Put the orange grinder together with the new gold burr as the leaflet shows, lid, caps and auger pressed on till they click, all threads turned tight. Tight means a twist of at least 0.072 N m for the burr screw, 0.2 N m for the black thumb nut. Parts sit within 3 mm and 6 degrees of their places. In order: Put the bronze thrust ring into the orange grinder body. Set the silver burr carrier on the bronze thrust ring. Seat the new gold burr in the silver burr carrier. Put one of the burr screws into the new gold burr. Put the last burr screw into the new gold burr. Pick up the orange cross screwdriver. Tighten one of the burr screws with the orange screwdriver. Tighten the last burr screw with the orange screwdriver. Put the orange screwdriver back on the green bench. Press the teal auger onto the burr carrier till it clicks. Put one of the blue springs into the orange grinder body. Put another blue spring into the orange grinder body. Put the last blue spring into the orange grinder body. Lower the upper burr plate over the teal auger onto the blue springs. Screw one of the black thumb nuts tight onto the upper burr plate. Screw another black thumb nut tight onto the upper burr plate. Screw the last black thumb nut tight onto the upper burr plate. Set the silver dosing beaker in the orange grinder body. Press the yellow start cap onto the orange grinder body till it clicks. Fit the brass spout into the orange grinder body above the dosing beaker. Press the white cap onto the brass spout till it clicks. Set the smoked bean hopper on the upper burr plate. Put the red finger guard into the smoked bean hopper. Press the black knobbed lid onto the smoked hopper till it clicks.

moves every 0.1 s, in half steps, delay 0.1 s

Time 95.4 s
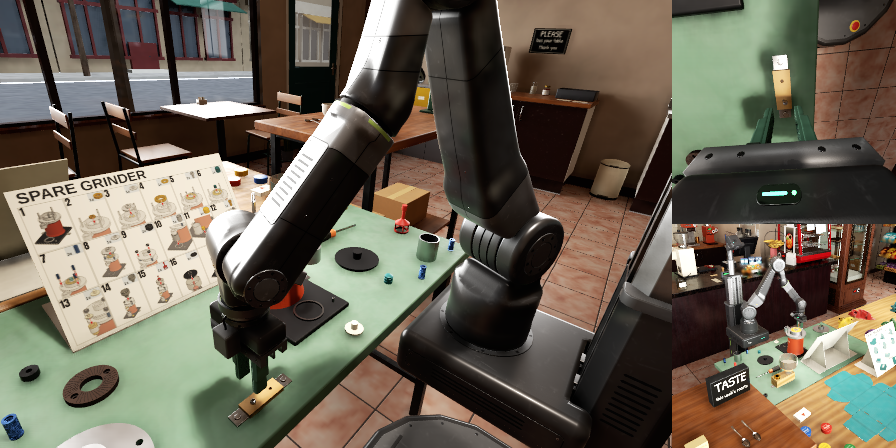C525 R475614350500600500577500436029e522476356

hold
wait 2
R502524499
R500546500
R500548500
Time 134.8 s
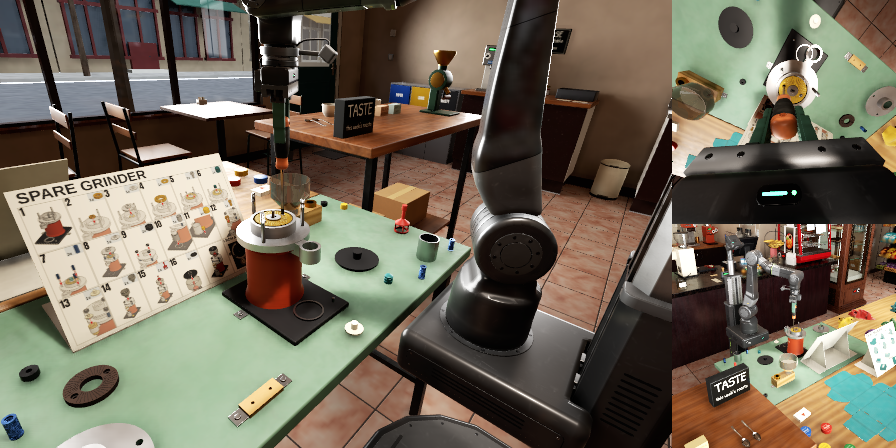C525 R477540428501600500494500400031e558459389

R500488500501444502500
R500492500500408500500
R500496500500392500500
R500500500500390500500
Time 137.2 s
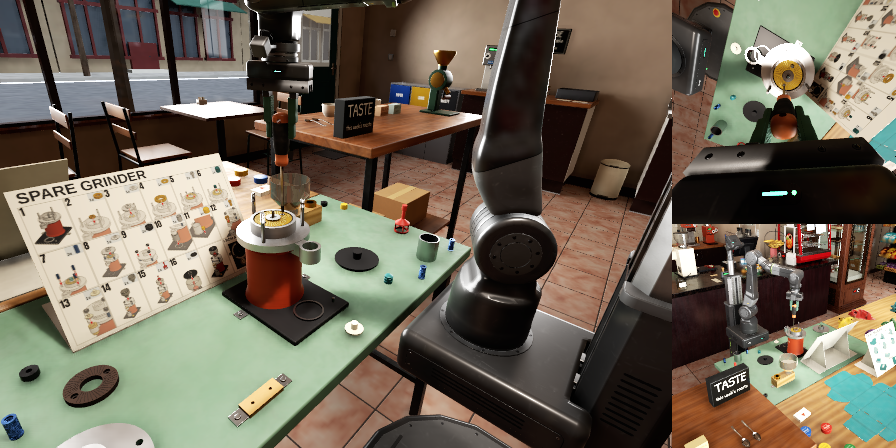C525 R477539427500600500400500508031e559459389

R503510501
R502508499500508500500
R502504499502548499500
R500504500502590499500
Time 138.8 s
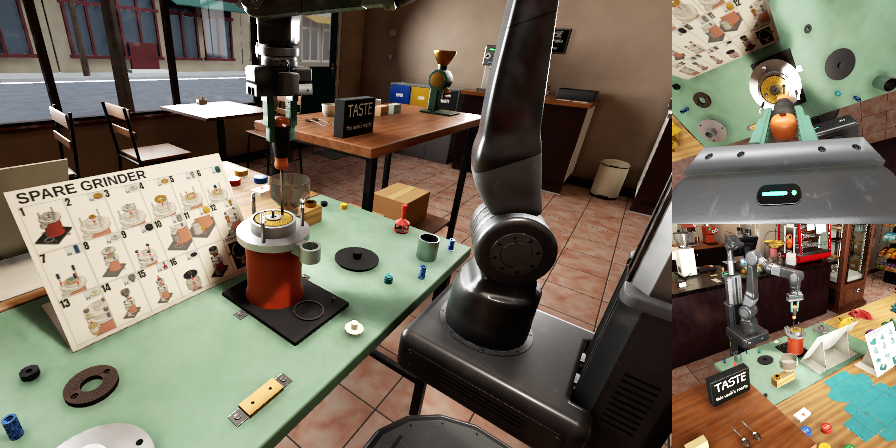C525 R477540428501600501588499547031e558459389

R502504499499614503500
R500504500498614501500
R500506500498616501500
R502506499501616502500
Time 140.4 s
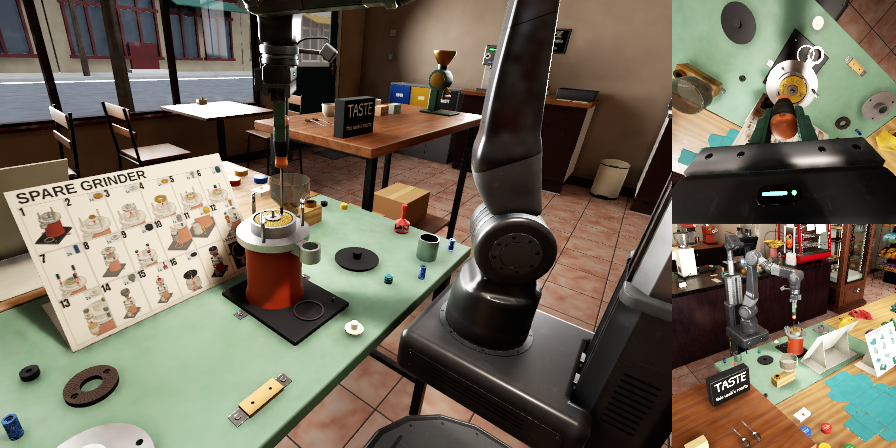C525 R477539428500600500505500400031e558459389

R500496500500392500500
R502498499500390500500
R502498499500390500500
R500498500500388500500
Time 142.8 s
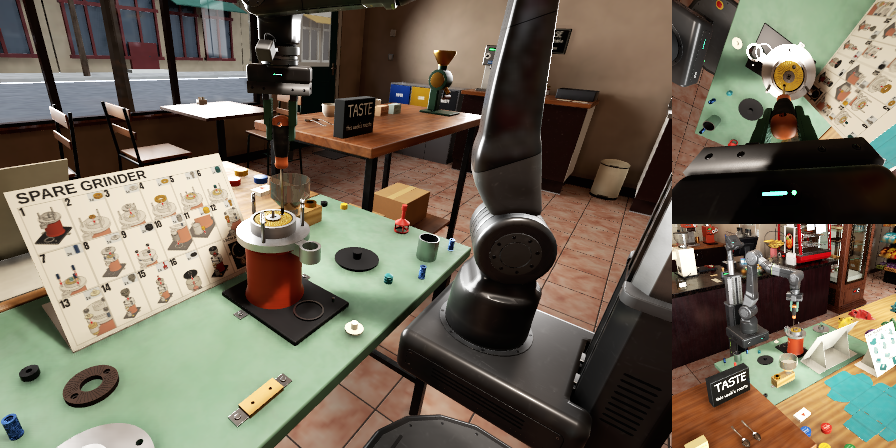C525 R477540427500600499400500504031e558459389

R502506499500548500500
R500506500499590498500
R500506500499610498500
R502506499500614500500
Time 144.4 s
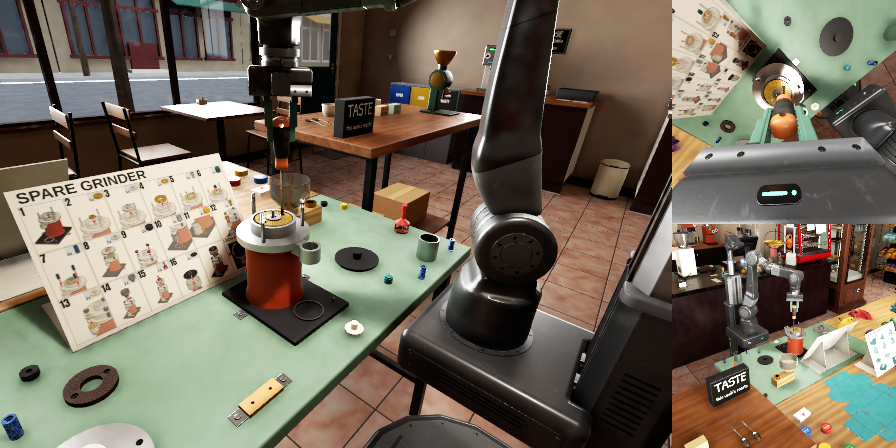C525 R477540428500600501600500506031e558459389

R502506499500614500500
R502506499499614503500
R502506499499616503500
R500506500500616500500
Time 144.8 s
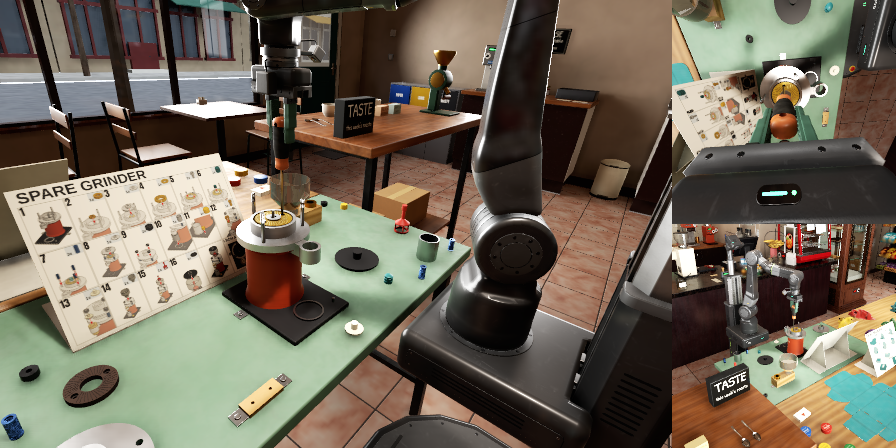C525 R477540428500600500570500428031e558459389

R499506498500614500500
R500506500501606502500
R500506500501568502500
R500506500
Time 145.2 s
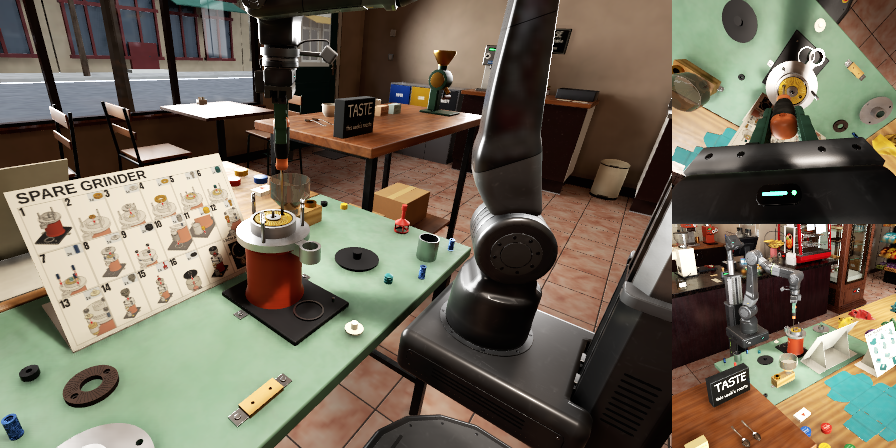C525 R477540428500600500498500400031e558459389

hold
hold
R500498500500496500500
R500490500500484500500
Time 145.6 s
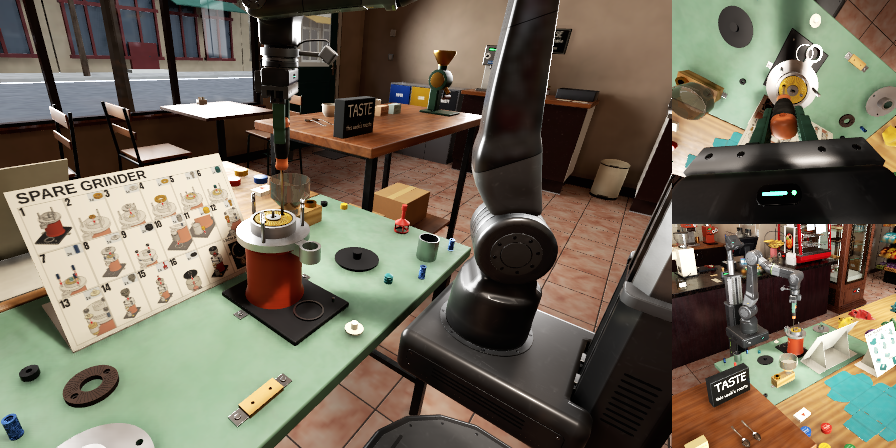C525 R477540427500600500494500400031e558459389

R501490502501446502500
R502492499501408502500
R502496499500392500500
R500498500500388500500
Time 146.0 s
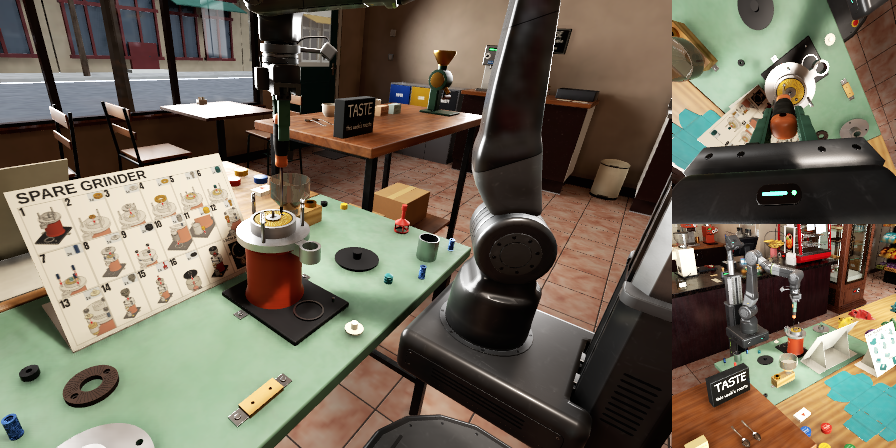C525 R477539428500600500543500410031e559459389

R501500502500388500500
R502498499500390500500
R502498499500390500500
R500498500500388500500
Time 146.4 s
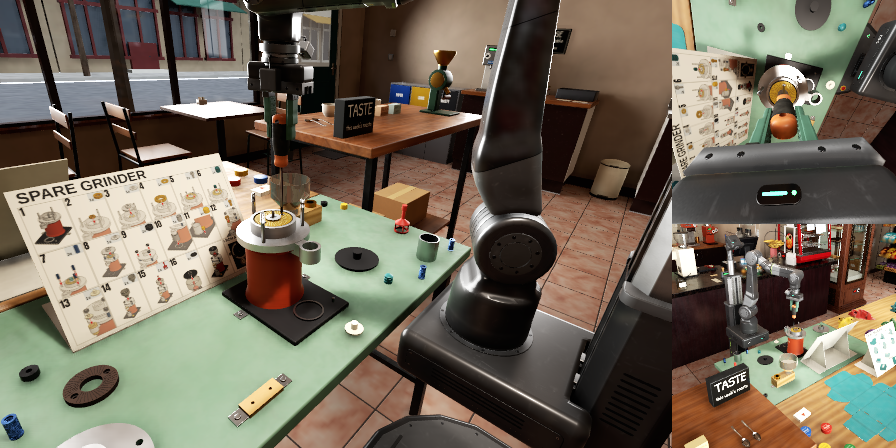C525 R477539428500600500596500472031e558459389

R500500500500388500500
R502500499500388500500
R502498499500388500500
R502498499500388500500
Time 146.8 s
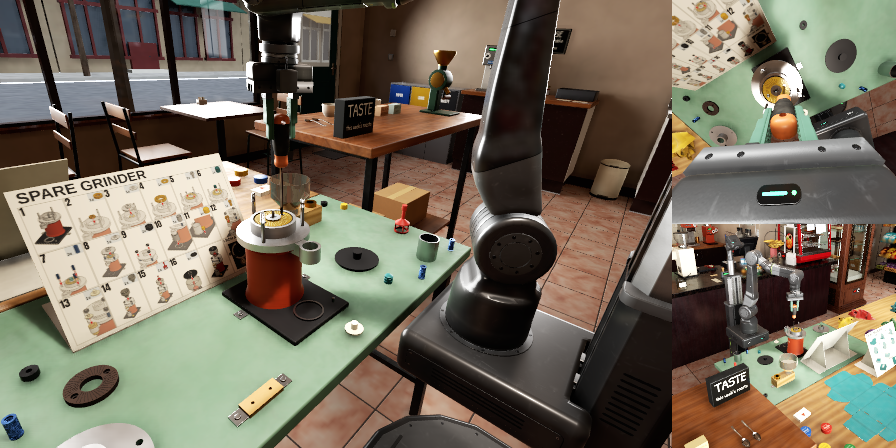C525 R477539428500600500584500554031e558459389

R501500497500390500500
R501500497500390500500
R502498499500388500500
R502498499500388500500
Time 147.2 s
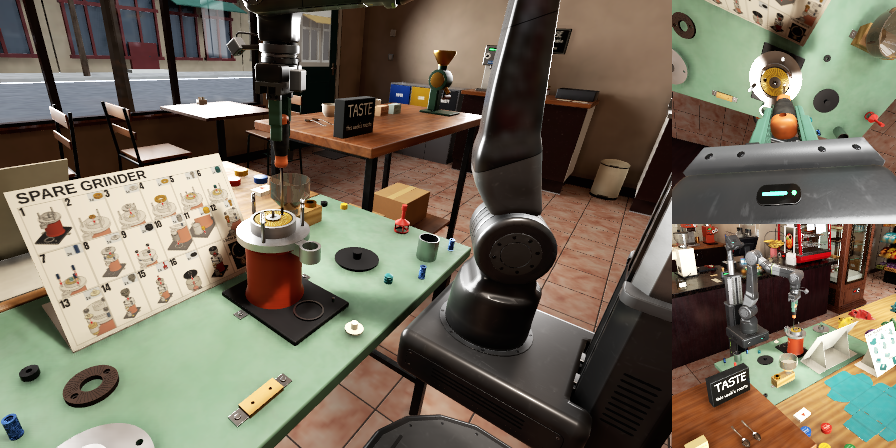C525 R477539427500600500515500599031e558459389

R502498499500388500500
R502498499500388500500
R503498501501388502500
R503500501501388502500
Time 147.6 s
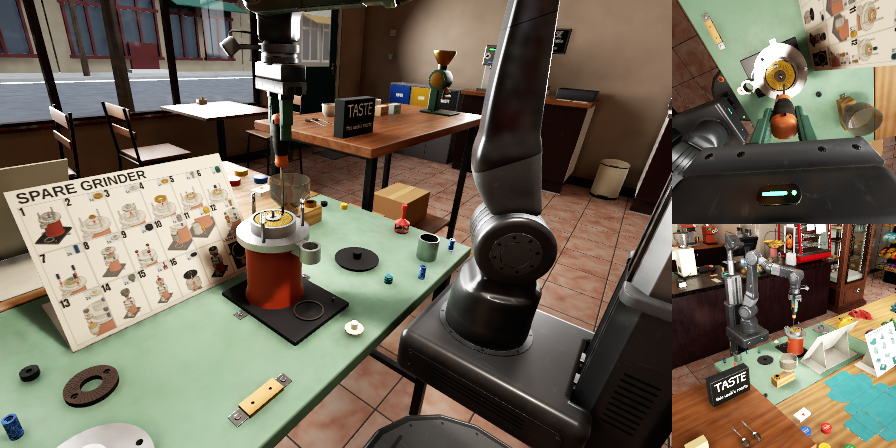C525 R477539427500600500435501576031e558459389

R503500501500390500500
R502500499500396500500
R502504499501436502500
R502508499501478502500
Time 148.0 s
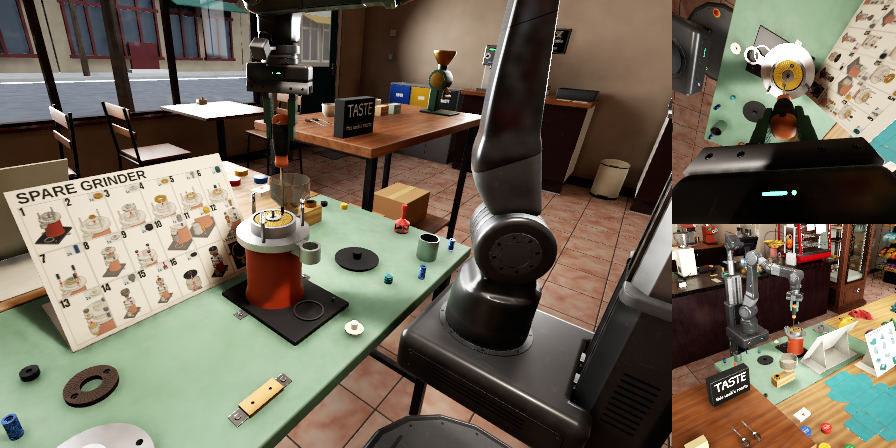C525 R477539427500600500400500508031e558459389

R502508499
R503508501500508500500
R503506501500546500500
R502506499500588500500
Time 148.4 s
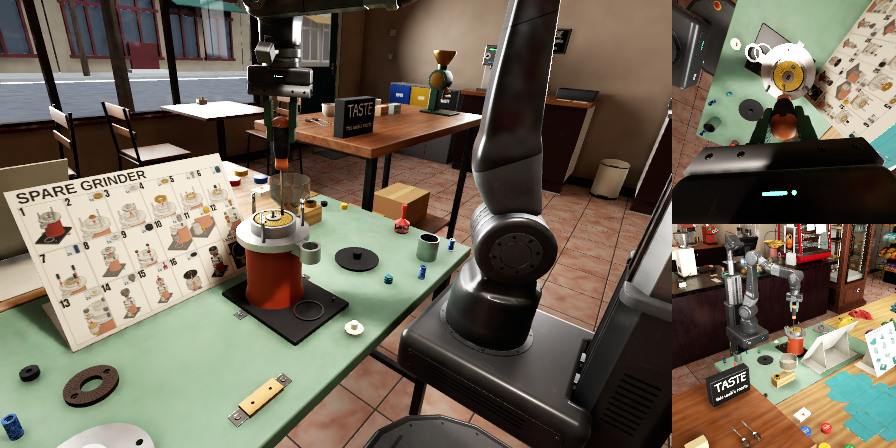C525 R477540427499600500401499511031e558459389

R500506500499606498500
R500506500499608498500
R502506499499610498500
R502506499500610500500
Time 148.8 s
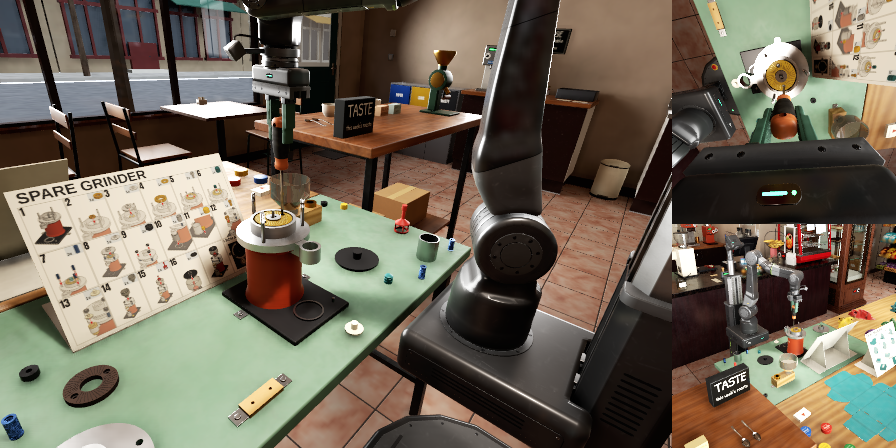C525 R477540427499600500437500577031e558459389

R502506499500610500500
R500506500497610499500
R500506500497610499500
R502506499498612501500
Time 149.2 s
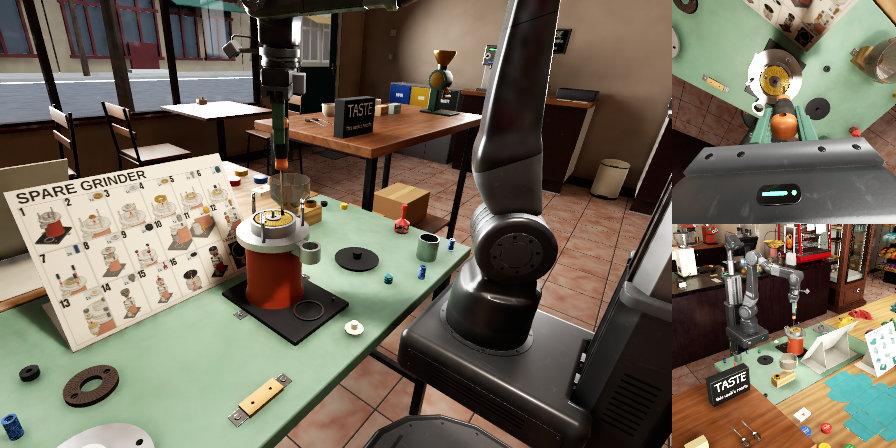C525 R477540427500600501514499599031e558459389

R502506499498610501500
R502506499498610501500
R500506500498610501500
R502506499498610501500
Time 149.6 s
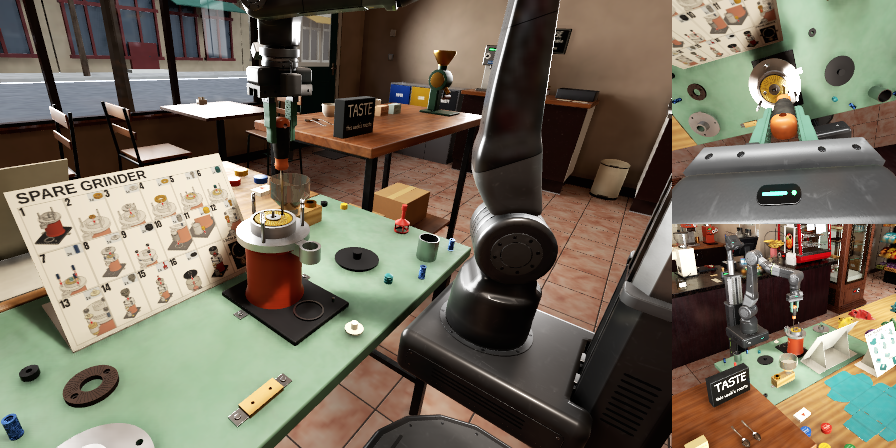C525 R477540428500600501583499556031e558459389

R500506500499612503500
R499506503501612502500
R499506503501612504500
R499506503501604504500
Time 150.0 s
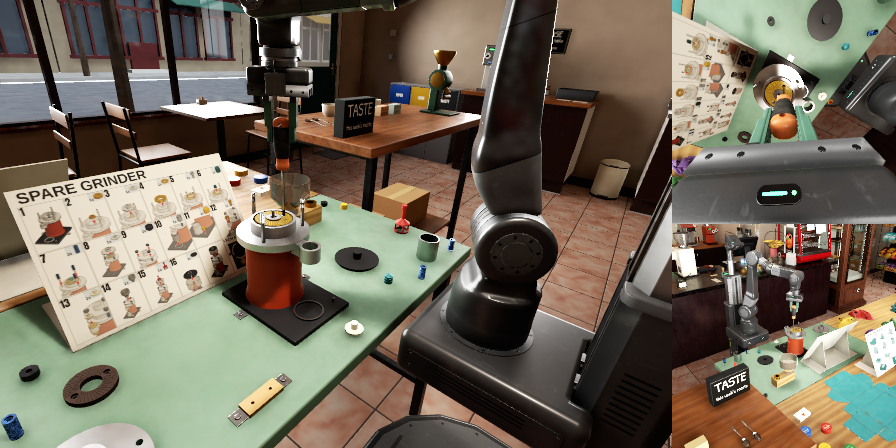C525 R477540427502600500598498478031e557459389

R498506501501566504500
R498506501501528504500
hold
hold
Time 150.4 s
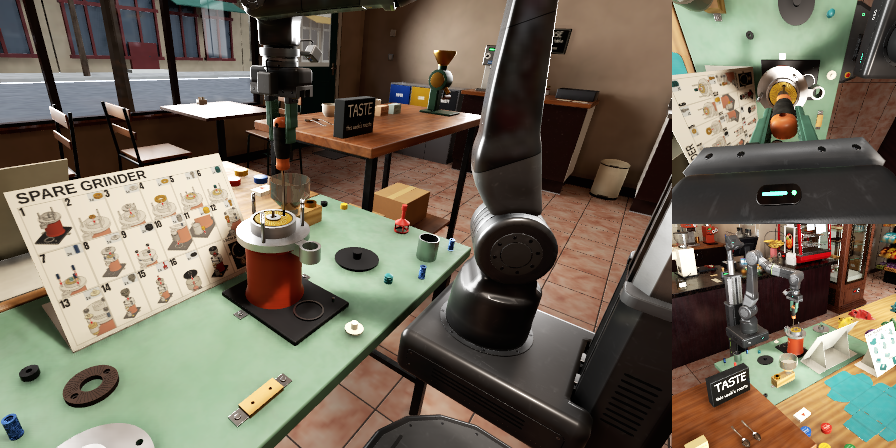C525 R478540427502600499582498443031e557459389

R496498501501494504500
R496490501501478504500
R498482501501442504500
R500478500501406504500
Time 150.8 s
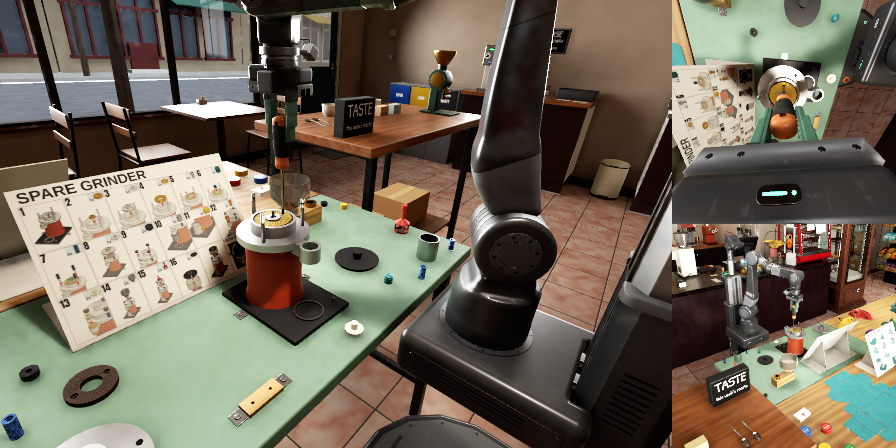C525 R477539428501600500589499455031e558459389

R500482500501390502500
R499484498500388500500
R499486496499388498500
R497488493499386498500
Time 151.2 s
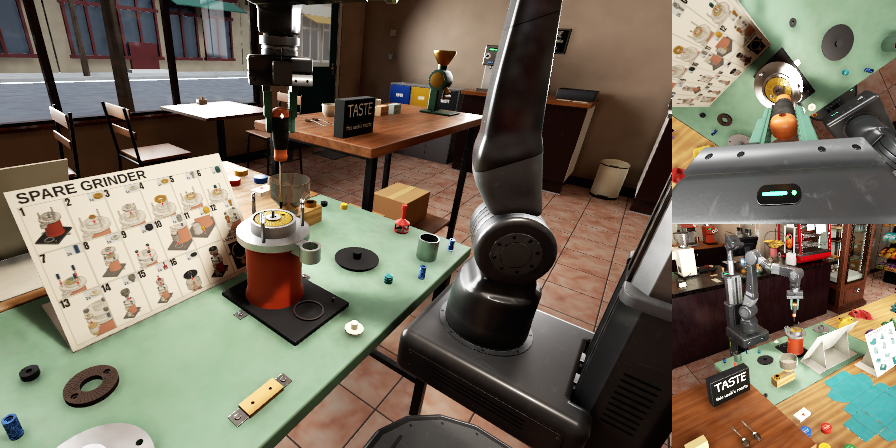C525 R477535427500600500589500545031e559459389

R494492489500386500500
R491494486500388500500
R490496485500388500500
R487498483500386500500
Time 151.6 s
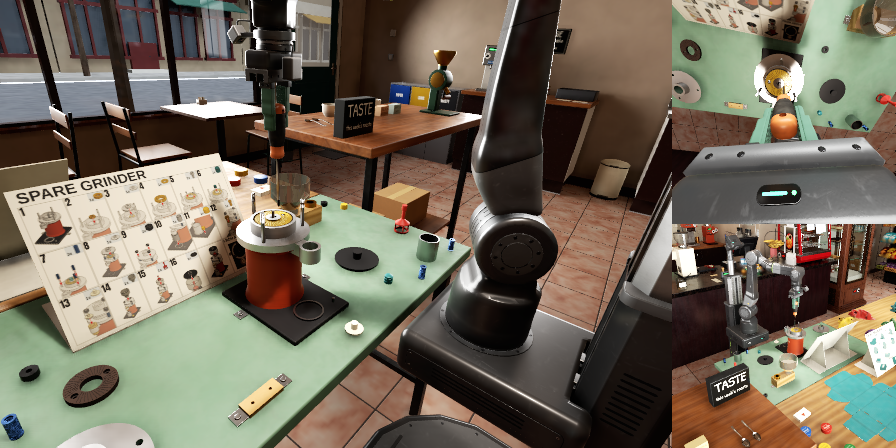C525 R475534425500600500534500594031e558459389

R487498482500386500500
R487498482500388500500
R487500482500388500500
R487500483500386500500
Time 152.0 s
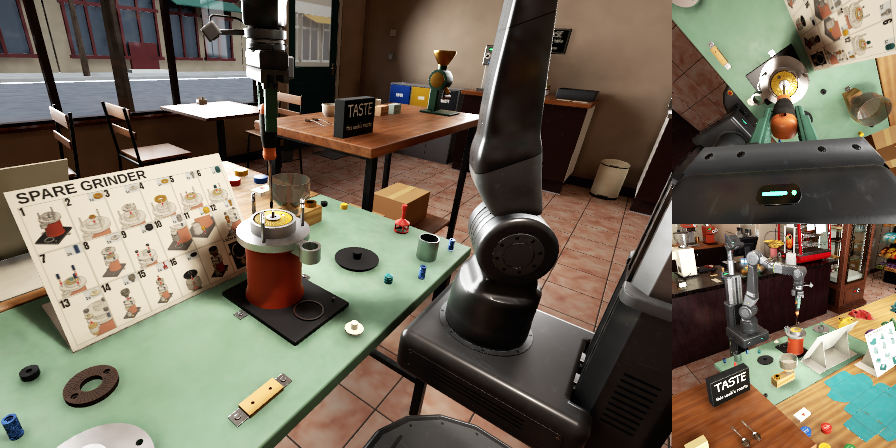C525 R471534421500600500450500587031e557459388

R490500485500386500500
R493502486498388501500
R494504489498388501500
R496504495501386502500
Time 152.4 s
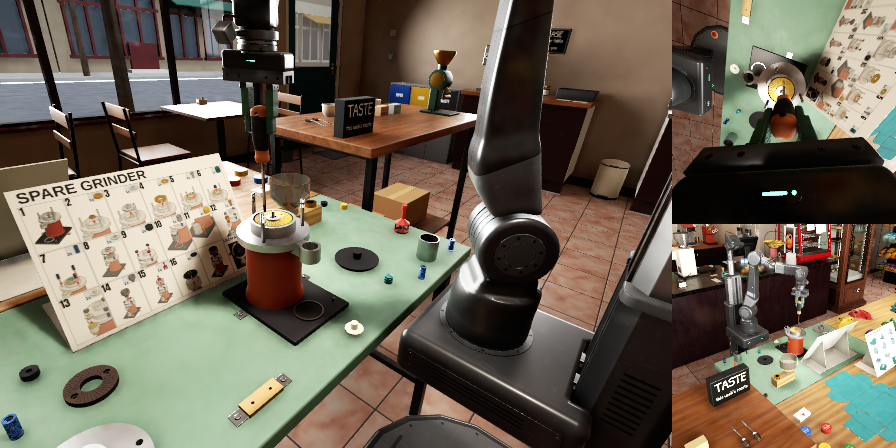C525 R469535418500600500402500519031e555460388

R499504498501386502500
R502504499500388500500
R503506501500388500500
R503506501500394500500
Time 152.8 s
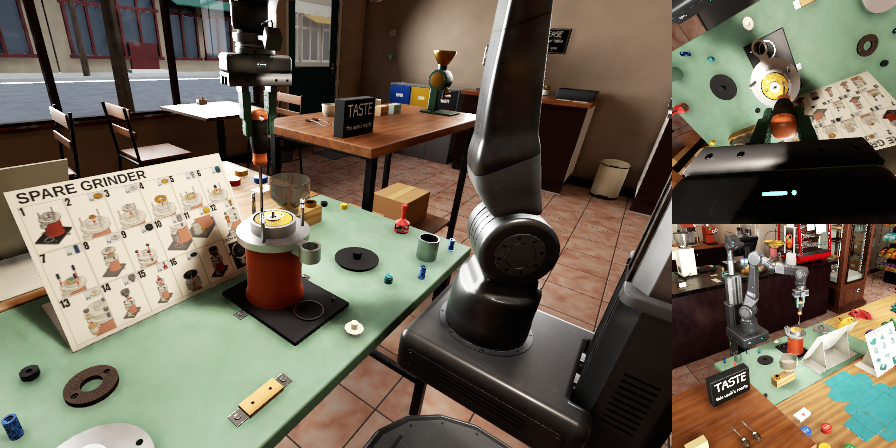C525 R468536417500600500422500437031e554460388

R503502501500434500500
hold
hold
R502498499500500500500
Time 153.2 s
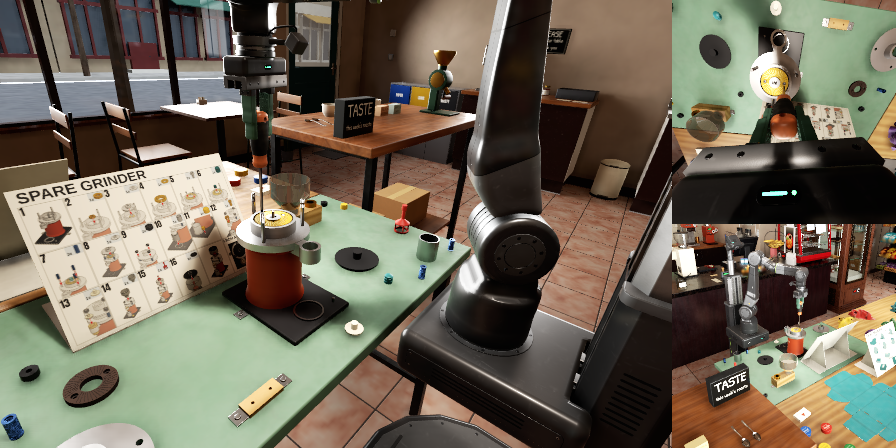C525 R468536417500600500453500412031e554460388

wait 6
R504498500
hold
hold
hold
R500504500498496501500
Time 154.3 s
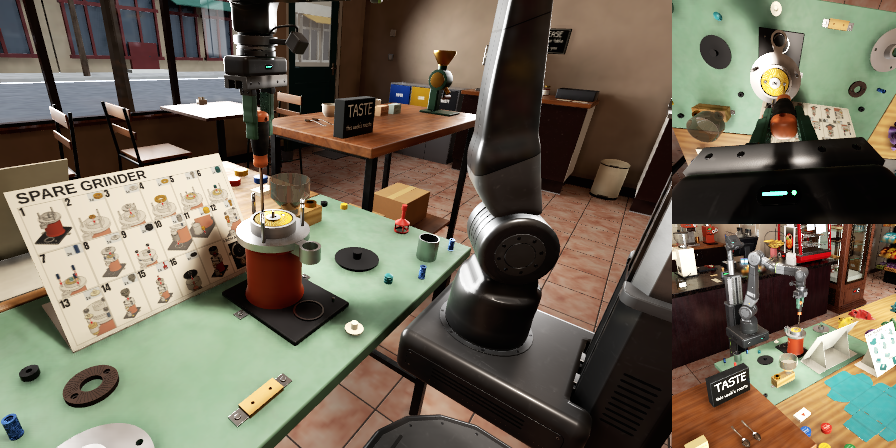C525 R469536417500600500453500412031e554460388

R500508500499494503500
R502510499
R502508499
R502506499
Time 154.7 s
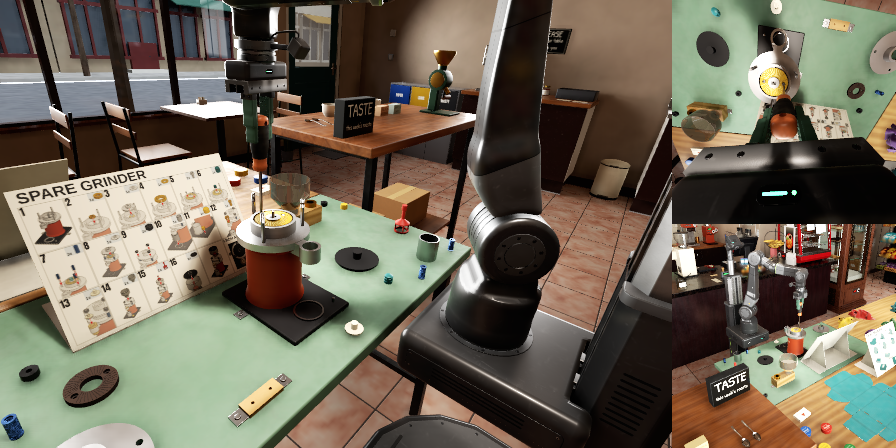C525 R468539417499600500455499411031e554460388

R503506501500508500500
R503506501500550500500
R503504501501594497500
R502504499501612497500
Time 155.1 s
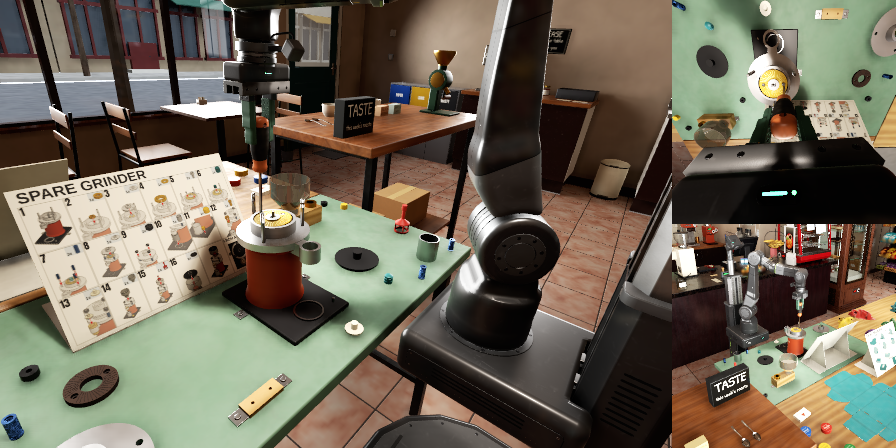C525 R468539417499600499434499425031e554460388

R502504499499616498500
R504504499500618500500
R504504499500618500500
R502504499500618500500
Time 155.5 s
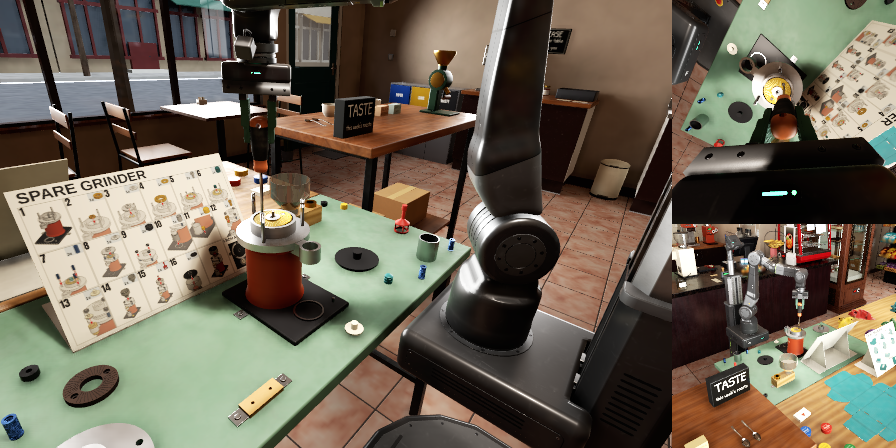C525 R469539417499600501400499503031e554460388

R500504500497618499500
R500506500497616499500
R499506498500616500500
R501506497500618500500
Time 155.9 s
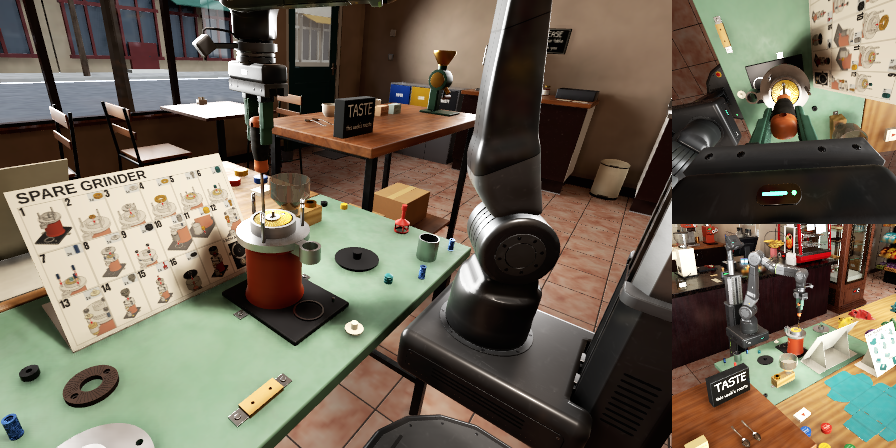C525 R469539417500600501439500579031e554460388

R500506500499618503500
R500506500499618503500
R498506501501618502500
R498506501501618502500
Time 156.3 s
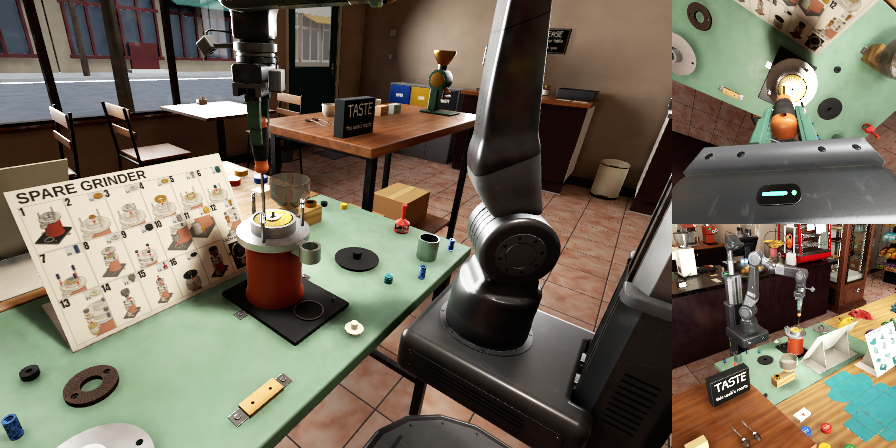C525 R469539417501600500524499597031e554460388

R498506501501618502500
R501506502501616502500
R501506502501616502500
R501504502501618502500
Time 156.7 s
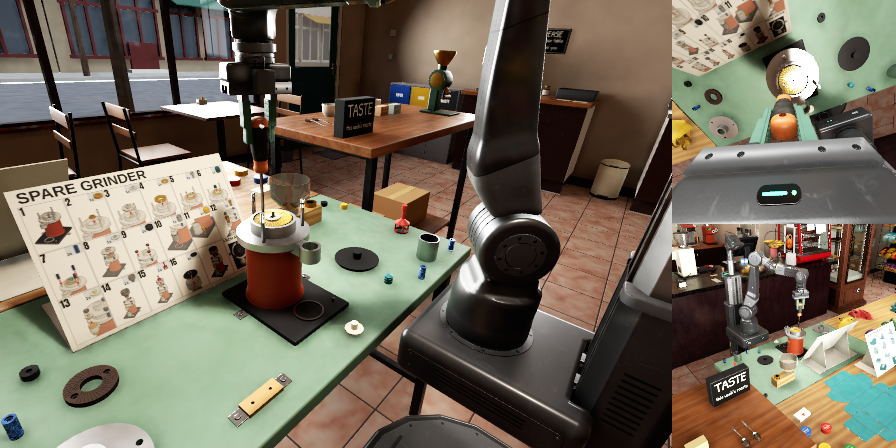C525 R468539417501600499590499543031e553460388

R501504502503618501500
R501504502503618501500
R501504504502618499500
R501504504502618499500
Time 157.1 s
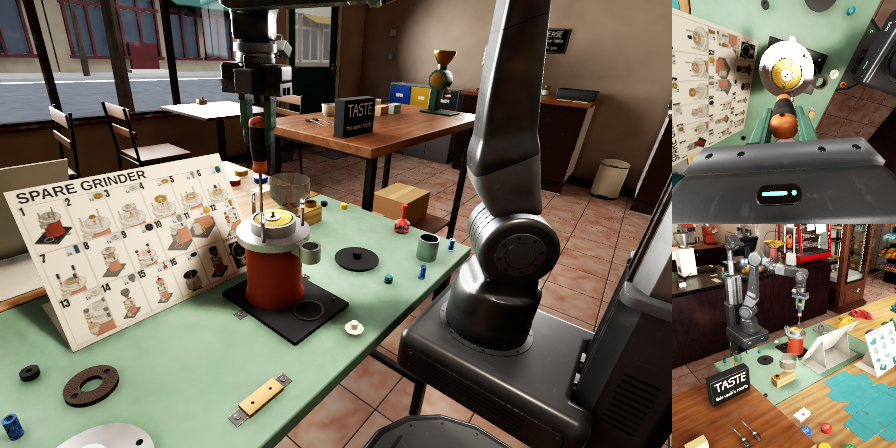C525 R468539417500600499585499447031e553460388

R501504504502618499500
R503504501502616499500
R503504501503608501500
R501504502503568501500
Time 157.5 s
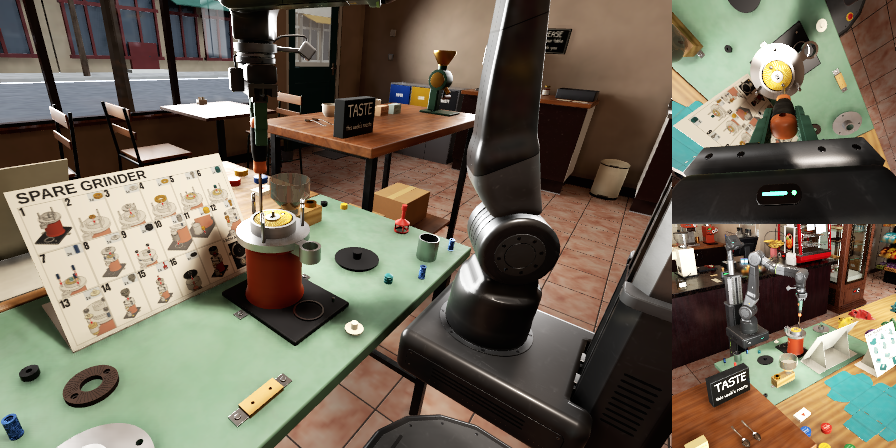C525 R468539417500600498525498403031e553460388

R501504504502526499500
hold
hold
R502500499
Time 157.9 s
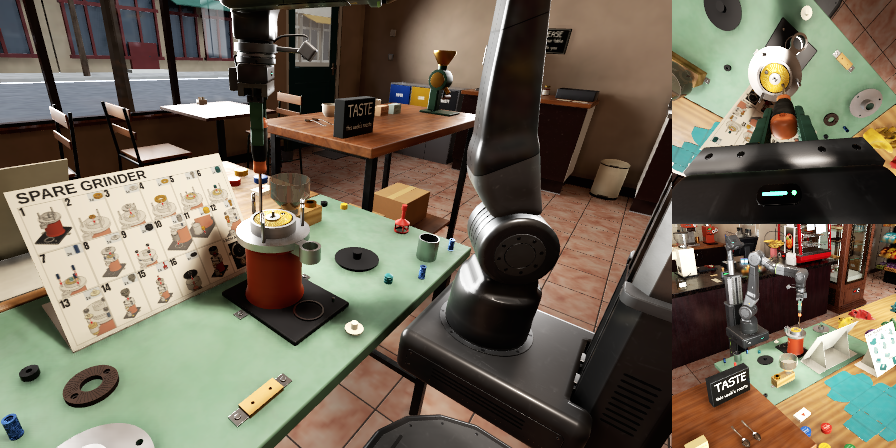C525 R468539417500600498504498400031e554460388

R501494497504498500500
R499486498503494501500
R501480502500482500500
R503484503500446500500
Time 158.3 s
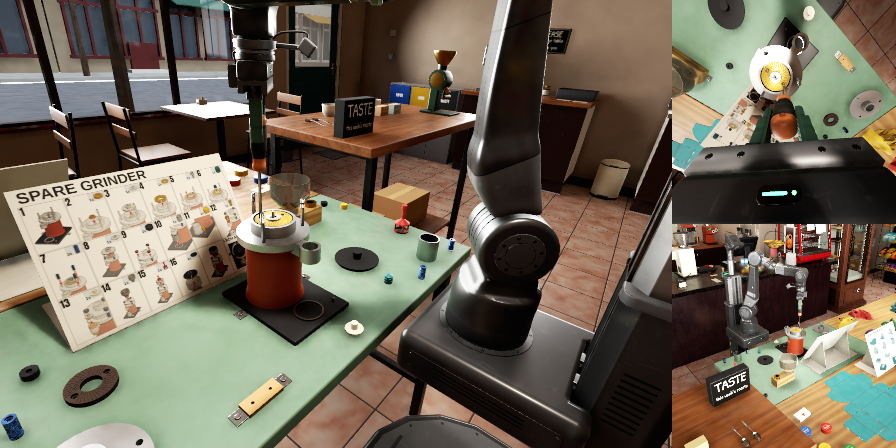C525 R468537417500600500508500400031e554460388

R503492503500410500500
R501498502500396500500
R501498502500392500500
R502498499500392500500
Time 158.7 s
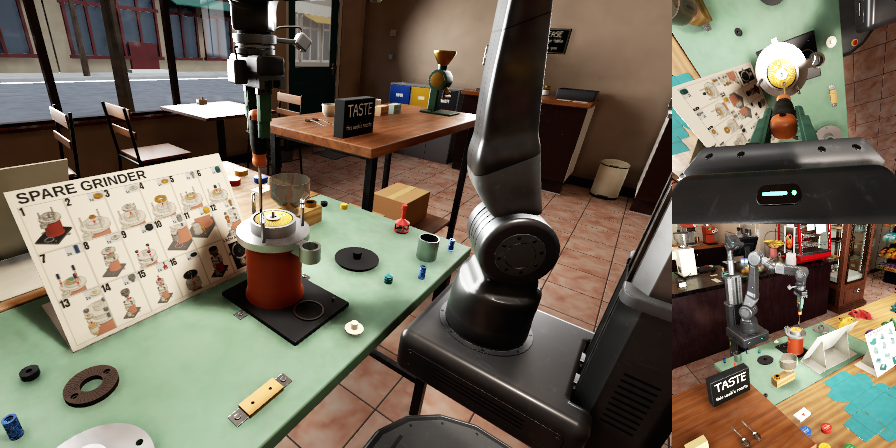C525 R468536417500600500568500427031e554460388

R502498499500392500500
R502500499500392500500
R502500499499392498500
R502498499499392498500
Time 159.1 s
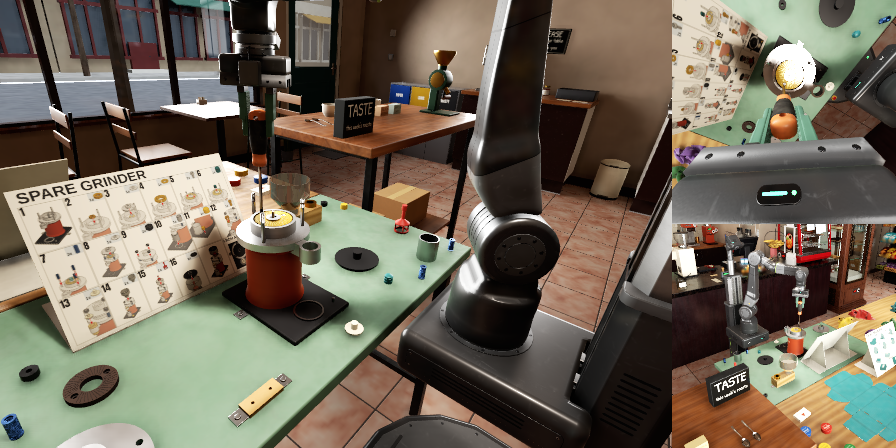C525 R468536417500600500600500501031e554460388

R502498499500392500500
R502498499500390500500
R502498499500390500500
R502500499500392500500
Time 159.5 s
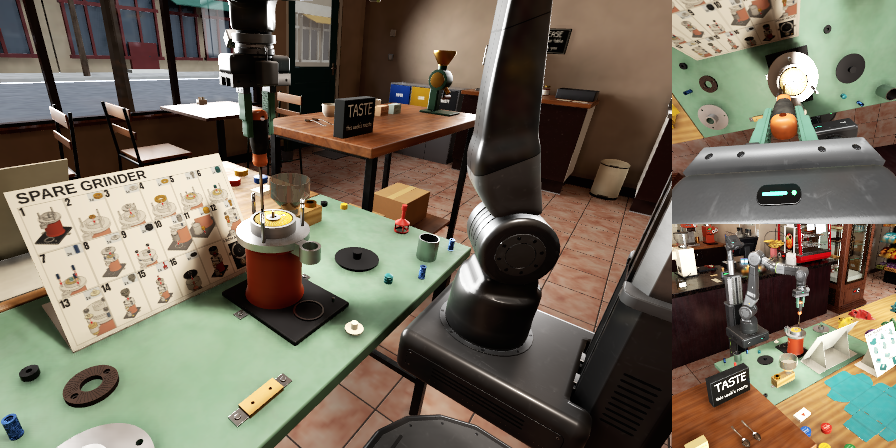C525 R468536417501600500566499575031e554460388

R504500500500392500500
R504498500500392500500
R503498501500392500500
R502498499500392500500
